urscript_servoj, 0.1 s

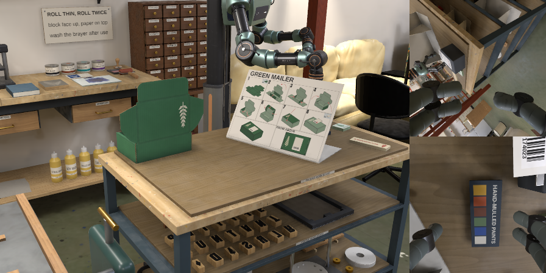R joints 18 28 76 27 -95 -63, 501 -441 91, 0 0 -100, 56 83 0, 88, tips 0 -53 145, 12 52 147, -12 52 147. L joints -21 30 124 74 -67 -92, 368 143 195, 27 -77 -58, 32 64 -70, 34, tips 0 26 129, 12 -25 130, -12 -25 130. Torso joints 911. Base. Camera 800 -2306 636, -37 87 -33, 92 40 0
servoj([0.3205, 0.4956, 1.3189, 0.4727, -1.6664, -1.0917]) # right
rq_move(77) # right
set_thumb([0.000, -0.053, 0.145]) # right
set_index([0.012, 0.052, 0.147]) # right
set_middle([-0.012, 0.052, 0.147]) # right
servoj([-0.3738, 0.5276, 2.1639, 1.2890, -1.1739, -1.5972]) # left
rq_move(186) # left
set_thumb([0.000, 0.026, 0.129]) # left
set_index([0.012, -0.025, 0.130]) # left
set_middle([-0.012, -0.025, 0.130]) # left
set_torso([0.911])
set_base([0.000, 0.000, 0.0000])

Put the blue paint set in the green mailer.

servoj([0.3771, 0.4363, 1.1549, 0.4060, -1.5641, -1.1194]) # right
set_thumb([0.000, -0.052, 0.145]) # right
servoj([-0.3755, 0.5283, 2.1660, 1.2891, -1.1729, -1.5967]) # left
set_index([0.012, -0.025, 0.131]) # left
set_middle([-0.012, -0.026, 0.130]) # left
